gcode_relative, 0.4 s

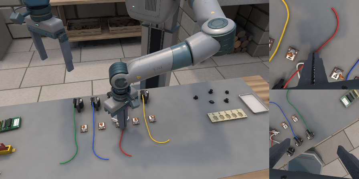R 721 -40 1093, 0 0 -100, 0 -100 0, 128. L 683 220 850, 0 0 -100, 97 -25 0, 3. Camera 1080 514 1498, -63 -38 -68, -52 85 1

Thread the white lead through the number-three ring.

T1 G91 G1 X-0.1 Y0.1 Z0.0
T2 G91 G1 X7.4 Y4.6 Z1.1 A-0.2 B-0.2 C-6.0 S0.3
